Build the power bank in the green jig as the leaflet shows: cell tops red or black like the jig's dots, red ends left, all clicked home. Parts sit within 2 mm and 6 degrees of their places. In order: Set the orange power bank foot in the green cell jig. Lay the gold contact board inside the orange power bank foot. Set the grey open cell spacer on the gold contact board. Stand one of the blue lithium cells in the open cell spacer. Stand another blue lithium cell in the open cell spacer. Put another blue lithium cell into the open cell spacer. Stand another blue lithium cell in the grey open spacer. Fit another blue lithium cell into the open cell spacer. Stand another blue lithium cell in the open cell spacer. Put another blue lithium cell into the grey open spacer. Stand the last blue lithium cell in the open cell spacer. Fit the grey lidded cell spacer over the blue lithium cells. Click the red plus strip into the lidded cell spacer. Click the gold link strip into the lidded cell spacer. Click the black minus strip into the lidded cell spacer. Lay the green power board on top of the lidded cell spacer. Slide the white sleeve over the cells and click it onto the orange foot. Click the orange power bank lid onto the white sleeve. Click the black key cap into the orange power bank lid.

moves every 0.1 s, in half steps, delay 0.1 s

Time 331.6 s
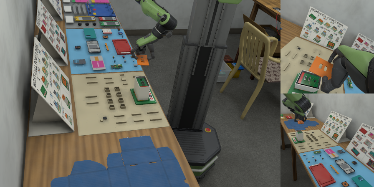C536 R517677569500599487400499491031t515516610i517578611m506545563r490543556e515625646

R512484476498480501500
R508494484498486501500
R502498493
hold
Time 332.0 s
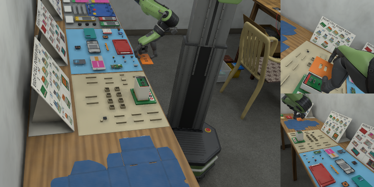C536 R520673563500599487403497475031t515516610i517578611m506545563r490543556e513624644

hold
hold
R500508500t503517495i501484495r500501499e500510500
R500522500e500524500
R501536502e503538500
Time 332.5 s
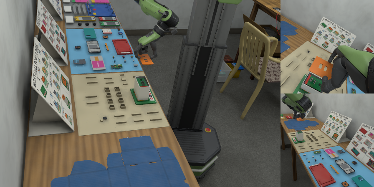C536 R519673563500599486403497474031t515516610i517578611m506545563r490543556e513625644

R503548500e504546502
R502556499e507550502
R502554499e504548502
R503548500e503546500
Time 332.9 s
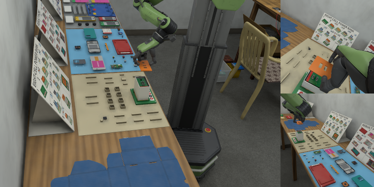C536 R519684563501599487403497474031t518515610i516578611m506545563r490544555e514634644

R501544502e500544500
R501544502t499517496e500544500
R502544499e502544499
R502540499e502544499
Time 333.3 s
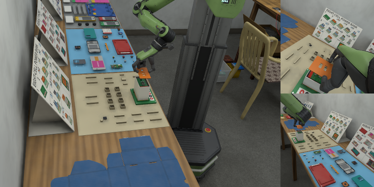C536 R519694563501599487403497474031t517515610i515578611m506545563r490544555e514644644

R503530500e498538497
hold
R500502500
hold
